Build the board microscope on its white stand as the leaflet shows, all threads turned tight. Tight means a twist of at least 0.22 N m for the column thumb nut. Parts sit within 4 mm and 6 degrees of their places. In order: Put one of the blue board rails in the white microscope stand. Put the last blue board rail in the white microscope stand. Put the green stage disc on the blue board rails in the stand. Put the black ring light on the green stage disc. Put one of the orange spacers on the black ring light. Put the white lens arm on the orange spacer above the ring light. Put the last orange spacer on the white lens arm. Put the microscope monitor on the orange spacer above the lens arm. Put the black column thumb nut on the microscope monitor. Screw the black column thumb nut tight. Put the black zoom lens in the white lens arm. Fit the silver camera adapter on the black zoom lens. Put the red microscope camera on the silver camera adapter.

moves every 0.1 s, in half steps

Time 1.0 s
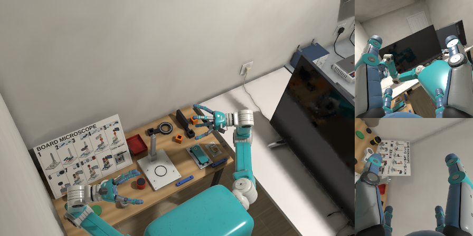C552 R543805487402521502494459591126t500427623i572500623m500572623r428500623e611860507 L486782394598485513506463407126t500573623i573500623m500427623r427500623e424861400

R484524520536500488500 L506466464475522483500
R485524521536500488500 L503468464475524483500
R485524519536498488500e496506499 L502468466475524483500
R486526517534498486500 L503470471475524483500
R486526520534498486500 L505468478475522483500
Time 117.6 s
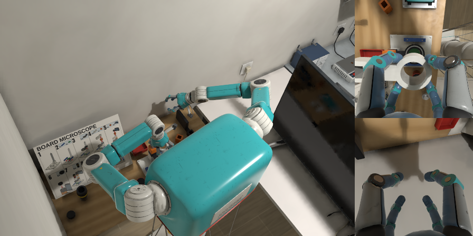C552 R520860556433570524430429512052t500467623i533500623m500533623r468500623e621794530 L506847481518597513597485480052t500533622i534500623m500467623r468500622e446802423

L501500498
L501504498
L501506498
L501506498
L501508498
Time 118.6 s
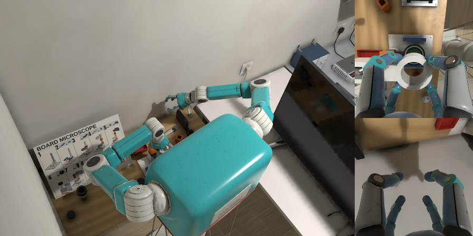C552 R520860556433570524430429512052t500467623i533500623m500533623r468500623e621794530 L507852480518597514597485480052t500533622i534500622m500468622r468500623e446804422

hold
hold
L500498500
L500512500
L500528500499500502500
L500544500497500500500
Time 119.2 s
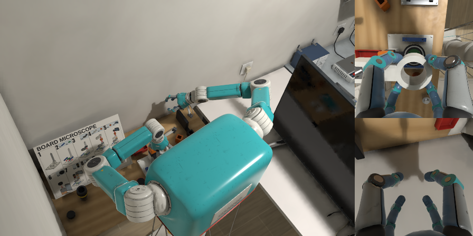C552 R520860556433570525430429512052t500467623i533500623m500533623r468500623e621794530 L506855480518598513597485480052t500533622i534500623m500468622r468500623e447806422

L500554500
L500558500
L500554500
L500540500
L500526500
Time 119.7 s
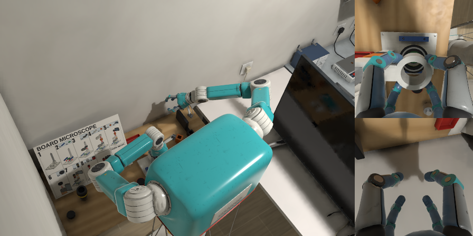C552 R520860556433570524430429512052t500467623i533500623m500533623r468500623e621794530 L506870480518598512597485480052t500533622i534500623m500468622r468500623e451812419

L500510500
hold
hold
R501496498505496497500 L500498500t500487496i481500494m500518494r518500494
R501492496512492492500 Lt500501500i499500500m500501500r501500500
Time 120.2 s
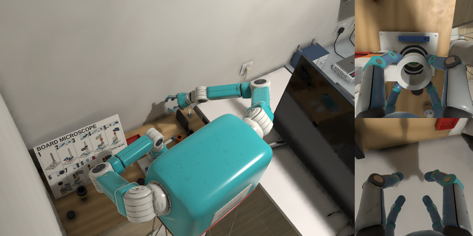C552 R520860556433570525429430510052t500467623i533500623m500533623r468500623e621794530 L506872480518598512597485480052t500533623i534500623m500468622r468500623e451813419

R502490494518488487500e494484508 Lt500501500i501500500m500499500r499500500
R505490491521484484500 Lt500502500i502500500m500498500r498500500
R506490487524480480500 Lt500503500i503500500m500497500r497500500
R507492482525480479500 L501494498t500507500i507500500m500492500r492500500
R511494480525480479500 L501476498t500507500i506500500r491500500
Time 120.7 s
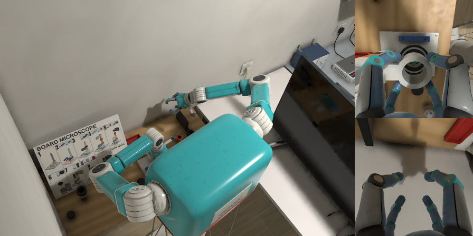C552 R521858553441575530420442485052t500467623i533500623m500533623r468500623e619790532 L506871480518598512597485480062t500539623i538500623m500464623r463500623e451812419

R513494477524480480500 L498454499500498500500t500504500r493500500
R514496473524480480500 L484430497506490499500r497500500
R515500471523480478500 L467414499510482498500
R517502470523478478500 L449412503513476497500e449470480
R517502470522478479500 L438414507514472496500e449470474
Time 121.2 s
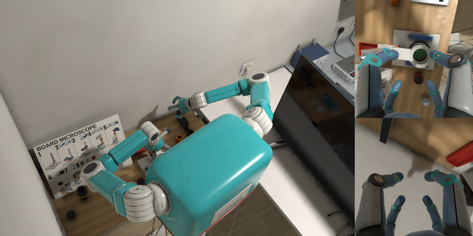C552 R525858547449578536416465458052t500467623i533500623m500533623r468500623e618788533 L499853481517596521598484491071t500543623i542500623m500458623r457500623e443807416

R518506468520480478500 L432418512512470494500e453472472
R518508465519480477500 L428422516512472494500e459472475
R518508465520478475500 L424426521509472495500e464470478
R518510468520478475500 L422430524507474495500
R518512468519478477500 L419434527505474494500
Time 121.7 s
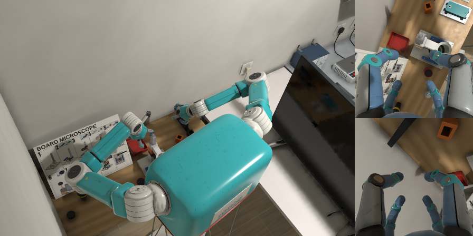C552 R530861538459581542423494437052t500467623i533500623m500533623r468500623e616788533 L479832486515593535597479515071t500543623i542500623m500458623r457500623e431799410

R518514468517478475500 L416436527505476494500
R517516470517478475500 L415440529505476494500
R514516473517478475500 L414444531504476495500
R513518474516478474500 L412446532504478495500
R510520478514478473500 L412450532504478495500
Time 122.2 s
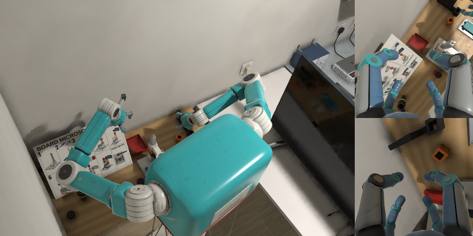C552 R535866531469582548440521423052t500467623i533500623m500533623r468500623e610790534 L455816494511590542589472535071t500543623i542500623m500458623r457500623e426790408

R507520482513478474500 L411458531505478497500
R504518485512480476500 L415468526507480498500e488472498
R503514490509484482500 L435482517508486499500
R503510493506490487500 L457496506509490502500
L480502499
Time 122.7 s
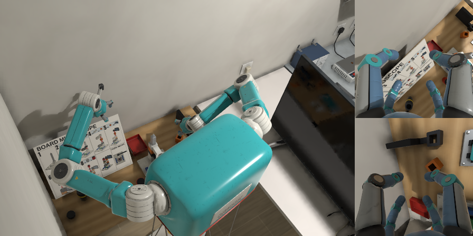C552 R536871528476583551459539418052t500467623i533500623m500533623r468500623e603793534 L435810500506587549582468547071t500543623i542500623m500458623r457500623e423785406

R501500498501498498500
R501498498
hold
R501498498
R501506498e508518496 L501508498e506526502
